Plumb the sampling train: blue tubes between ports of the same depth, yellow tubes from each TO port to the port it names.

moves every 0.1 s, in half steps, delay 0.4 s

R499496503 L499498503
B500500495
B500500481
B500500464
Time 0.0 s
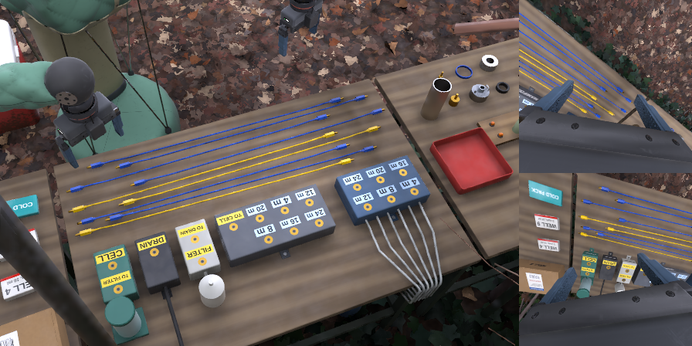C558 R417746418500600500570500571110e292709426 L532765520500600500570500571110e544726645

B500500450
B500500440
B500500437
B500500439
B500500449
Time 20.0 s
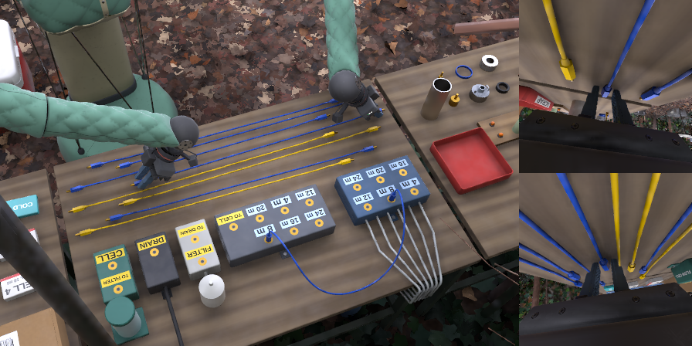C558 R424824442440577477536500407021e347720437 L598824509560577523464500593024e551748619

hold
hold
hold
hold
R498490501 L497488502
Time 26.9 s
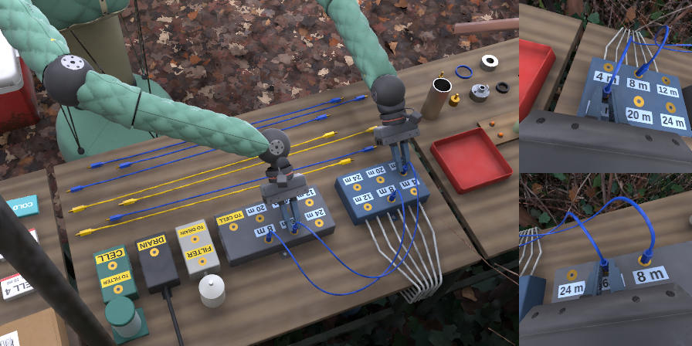C558 R530810402527564428406500465013e395739461 L606810448525565428406499466013e545769604

hold
hold
hold
R496492500500500500514 L497490502499500498514
hold
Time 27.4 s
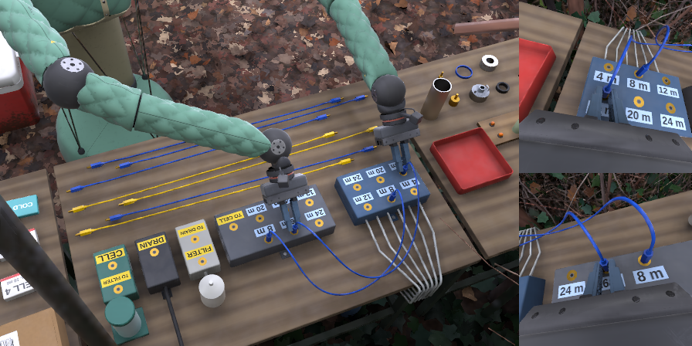C558 R530810402526564428406499466013e394737460 L606810448526566429406499465013e546768606

hold
hold
hold
hold
R496494505 L497494502
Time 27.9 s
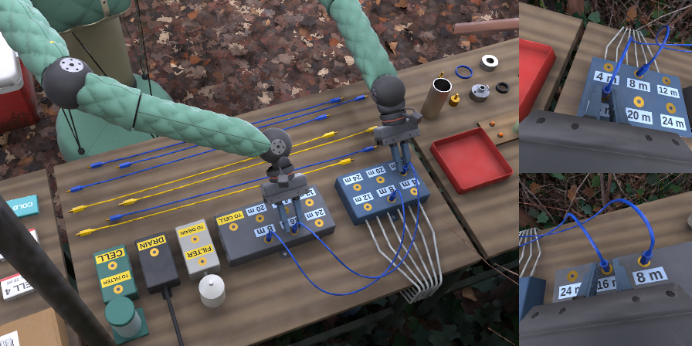C558 R530809402526564428406499466027e394737460 L606809447526565429406500465027e546768606

R492484510 L494484509
R486470518500498500500 L488468519500502500500
R479458530501498502500 L484454531502502499500
R459448537504494507500 L478448540508506497500
R434448538507488515500e453456470 L469450545515512493500
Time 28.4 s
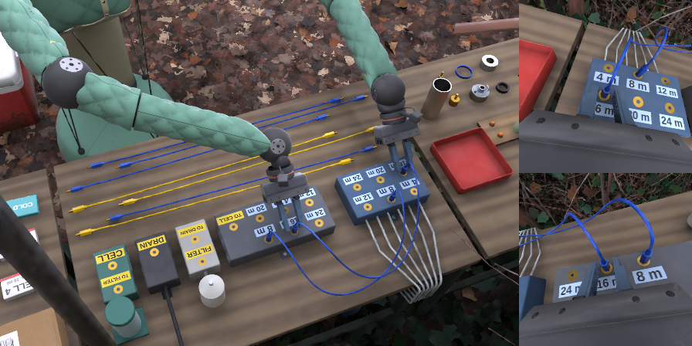C558 R529808402526564428406499466027e393736459 L606808448526565429406500465027e546767607

R406458535512482523500e433450461 L460456546521518489500e508470514
R382466534515476531500 L454462547531524485500
R364472531518474536497 L450470548537528484497
R355476529519472538500 L448474549539530483500
R354478530520470539500 L449476551539530483500
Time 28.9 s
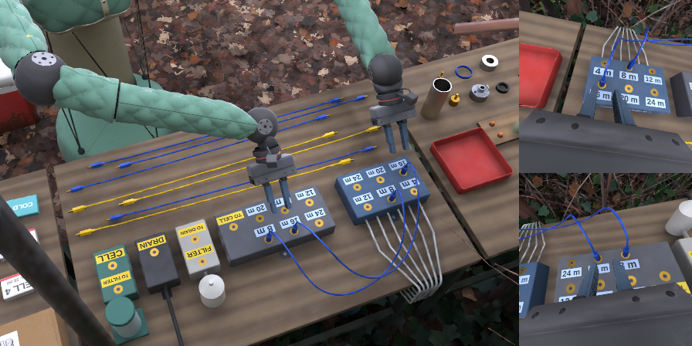C558 R513796412525571435411490455027e379722450 L598796459523572435403509476027e549760617

R353480533519468542500e410466473 L449478551539532483500
R353484533520468544500e417466481 L449484551543532482500
R352494531522466547500 L448492549545534481500
R348506531525464551500 L444504549548538479500
R352514531525464551500 L444512547550538478500
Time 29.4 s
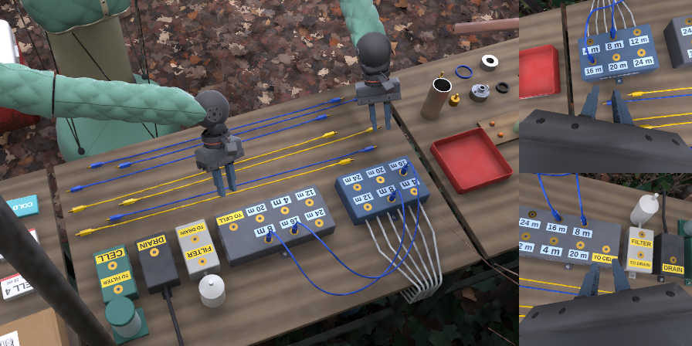C558 R480791419515585450431473433024e349709439 L587791471521586454404526505024e550752621

R349516530526462552500 L444514547552540477500
R348516531526460552500e447492495 L444516549552540477500
R346516532526460552500 L445514551552540474500
R348514531524460553500 L445514548552540474500
R353518528524462553500 L448518544550538478500
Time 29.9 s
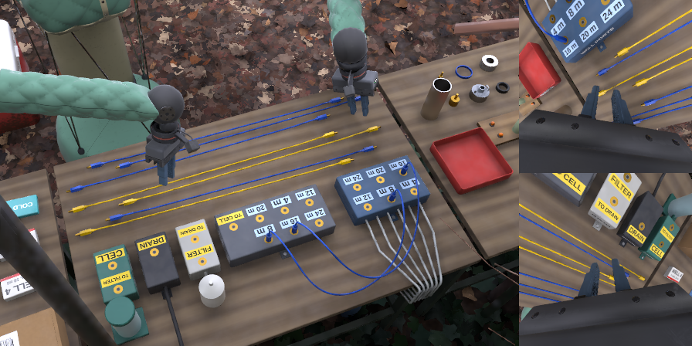C558 R441792427488594469471466411024e327702435 L573792484529595486419532549024e551747618

R360526526523464549500e470504497 L450524541548536479500
R379540521520470544500 L457538536542530481500
R402554516517476534500 L464552529533524484500
R427564515511482526500 L474562523524518490500
R445568511509488518500 L477566516517514494500
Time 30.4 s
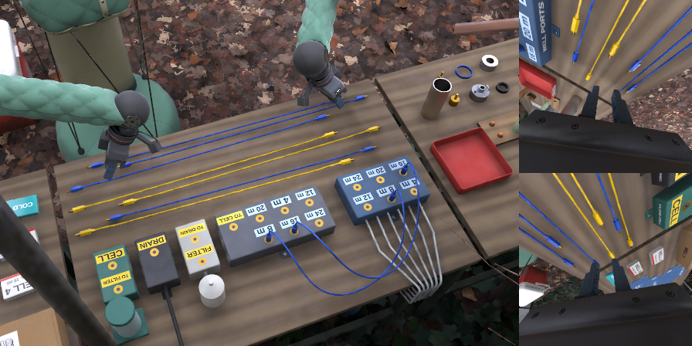C558 R403798434455586477517483403024e312699435 L559798496548586514449515584024e551745614

R465554508505492511500 L483554511511508495500e496518479
R475540506503494508500 L488538507507504496500e497510480
R486520504 L493518504503502498500e498508485
R492508503 L497504502
hold
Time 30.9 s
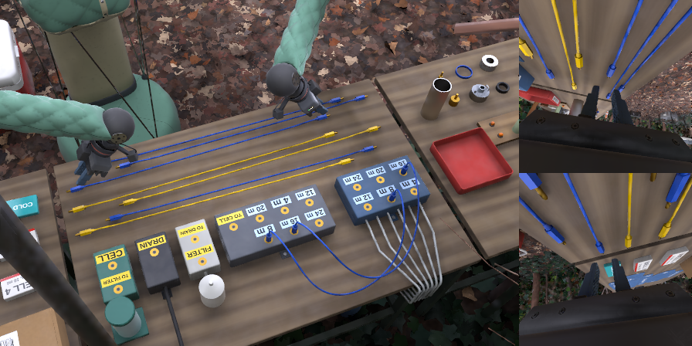C558 R385814437441577477534499406024e309707433 L553814501559577523464501593024e550749610

hold
hold
R494502499 L502502503
R491508496502500499500 L508508505
R486518497 L510516505
R486524497e508516497 L510522505
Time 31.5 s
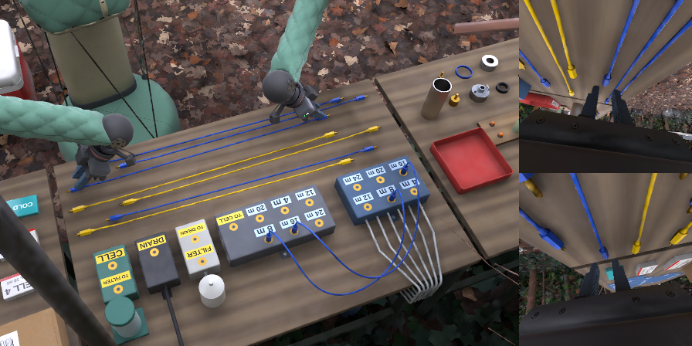C558 R384817438440576477535499406024e310708433 L552816502560577523465499593024e550750610

R489526497 L505524504
R494520499 L502520503
R496514500 L498512501
R497508502 L498506501
hold
